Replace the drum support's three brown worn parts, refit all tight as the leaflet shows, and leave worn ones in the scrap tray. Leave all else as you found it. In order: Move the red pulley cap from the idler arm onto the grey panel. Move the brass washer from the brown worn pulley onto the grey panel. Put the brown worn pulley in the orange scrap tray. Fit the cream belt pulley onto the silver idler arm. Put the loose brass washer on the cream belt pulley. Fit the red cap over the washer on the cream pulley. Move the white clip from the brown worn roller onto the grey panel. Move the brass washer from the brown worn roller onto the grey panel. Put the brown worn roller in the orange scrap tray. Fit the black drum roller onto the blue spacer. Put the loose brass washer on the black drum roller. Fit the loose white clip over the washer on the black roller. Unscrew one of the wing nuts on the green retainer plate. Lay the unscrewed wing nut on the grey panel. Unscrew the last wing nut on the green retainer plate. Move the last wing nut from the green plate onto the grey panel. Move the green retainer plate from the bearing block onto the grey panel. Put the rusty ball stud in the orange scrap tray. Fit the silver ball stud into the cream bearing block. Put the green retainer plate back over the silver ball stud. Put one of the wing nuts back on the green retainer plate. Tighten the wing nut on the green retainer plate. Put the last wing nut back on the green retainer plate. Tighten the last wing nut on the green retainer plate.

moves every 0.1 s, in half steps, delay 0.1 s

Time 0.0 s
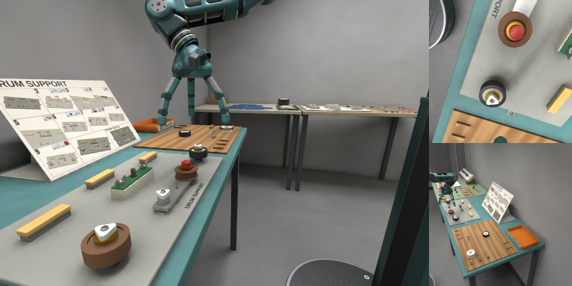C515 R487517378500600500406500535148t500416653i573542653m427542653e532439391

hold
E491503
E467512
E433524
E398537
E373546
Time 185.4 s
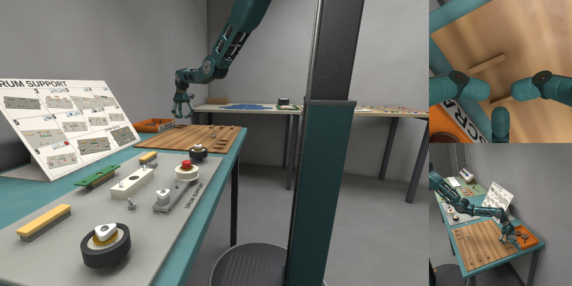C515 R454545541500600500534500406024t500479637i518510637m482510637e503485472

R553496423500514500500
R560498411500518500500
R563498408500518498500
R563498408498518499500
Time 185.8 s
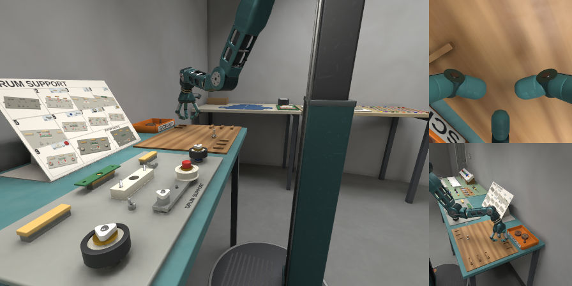C515 R465544526500600501524501403032t500476637i521512637m479512637e514498456

R563498408498518499500
R565498405498518499500
R565498405500518498500
R565498405500518498500
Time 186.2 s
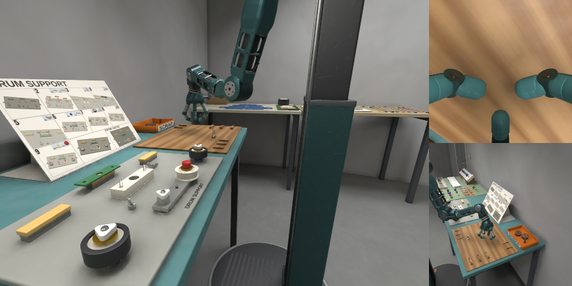C515 R479544506500600500512500401032t500476637i521512637m479512637e526504441

R565500407498518500500
R562500410498518500500
R558498417498516499500
R545498435498512499500
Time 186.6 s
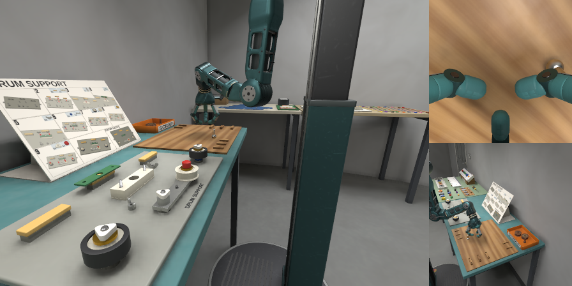C515 R492543487499600501499501400032t500476637i521512637m479512637e541506427

R531500453498508499500
R516500475500504498500
R506500492500502498500
hold
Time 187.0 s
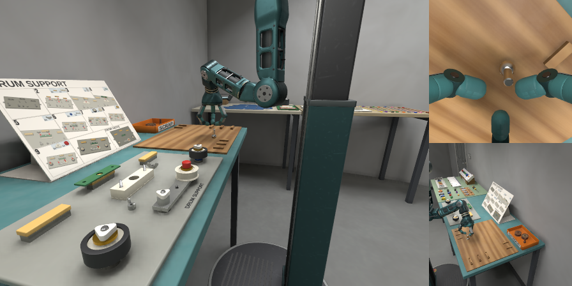C515 R498543479500600500494500400032t500476637i521512637m479512637e546506423

hold
hold
R503506497500506500500
R504512493500510500500
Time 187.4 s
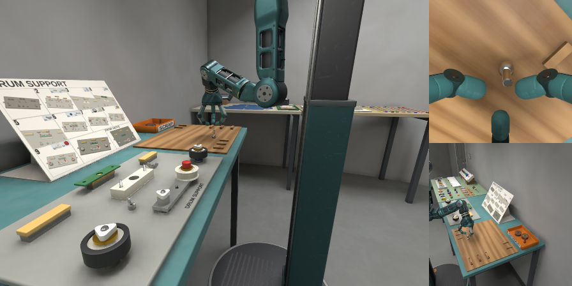C515 R497543479500600500493500400032t500476637i521512637m479512637e546506423

R506516490500512500500
R506516492500510500500
R505512495500508500500
R501508498
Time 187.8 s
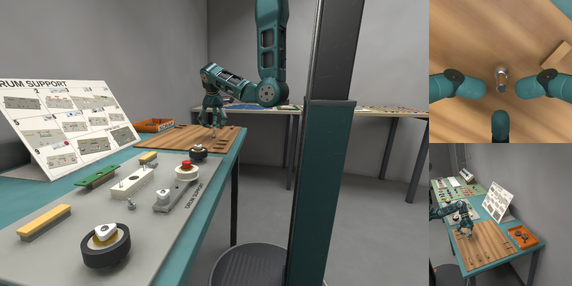C515 R499546478500600500485500401032t500476637i521512637m479512637e547505422

R500512500
R498520500
R500522500
R500520500
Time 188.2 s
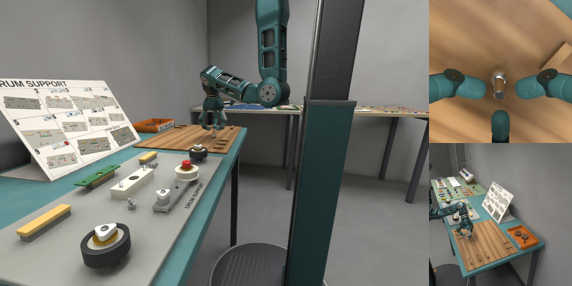C515 R499550477500600500484500401032t500476637i521512637m479512637e548505422

hold
R500504500
hold
hold
Rt500506500i496497500m504497500
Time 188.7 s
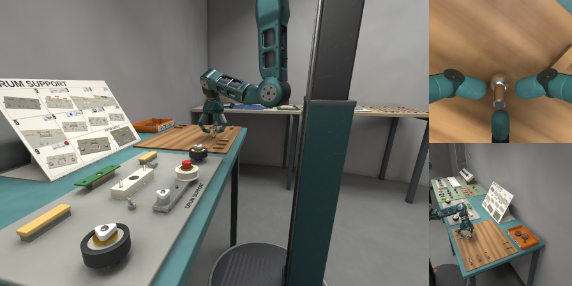C515 R499552477500600500484500401032t500476637i521512637m479512637e548505421

hold
Rt500506500i496497500m504497500
Rt500504500i495497500m505497500
Rt500503500
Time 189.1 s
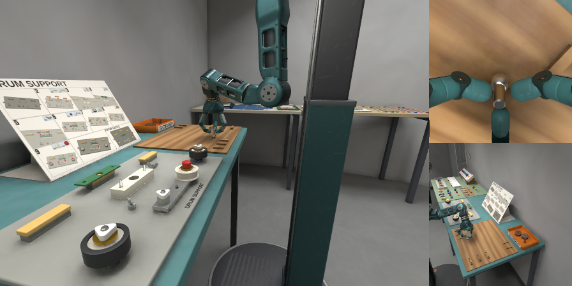C515 R499552477500600500484500401020t500483637i516509637m484509637e548505421

Rt500503500i495497500m505497500
Rt500504500i495497500m505497500
Rt500504500i495497500m505497500
Rt500505500i495497500m505497500
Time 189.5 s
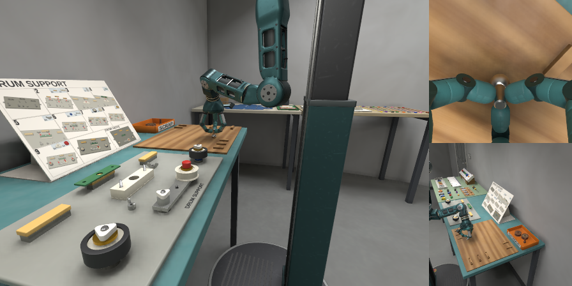C515 R499552477500600500484500401009t500487637i511506637m489506637e548505421

Rt500501499i499499499m501499499
Rt500502497i496498496m503498496
Rt500504496i494496494m506497494
Rt500505496i493496494m507496494
